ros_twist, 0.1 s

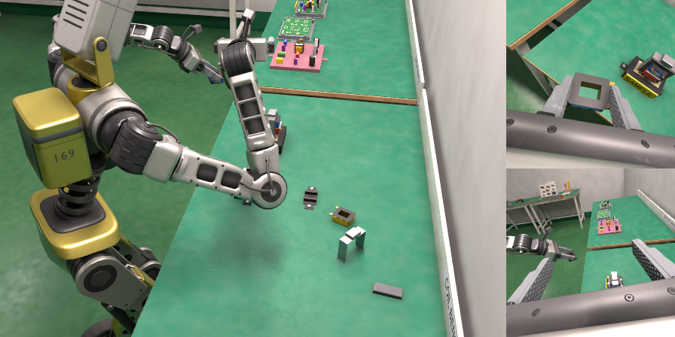R 426 -54 426, 60 77 -21, 79 -61 5, 110. L 521 287 177, 72 -23 -66, -30 -95 0, 50. Base. Camera -275 -1150 972, 45 68 -58, 84 -55 0

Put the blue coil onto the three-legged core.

right_twist: {linear: {x: 0.000, y: 0.000, z: 0.000}, angular: {x: 0.00, y: 0.00, z: 0.00}}
right_gripper: {position: 0.110}
left_twist: {linear: {x: -0.040, y: -0.146, z: -0.021}, angular: {x: 0.01, y: 0.00, z: -0.72}}
left_gripper: {position: 0.042}
cmd_vel: {linear: {x: 0.000, y: 0.000}, angular: {z: 0.00}}
